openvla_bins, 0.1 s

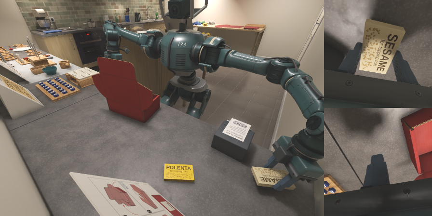R -288 -204 875, -10 88 46, 77 36 -53, 0. L 344 209 447, -16 80 58, -13 57 -81, 55. Base. Camera 480, -1 -82 -58

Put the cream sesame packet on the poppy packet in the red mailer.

128 128 128 128 128 128 0 121 110 124 129 124 125 109 128 128 128
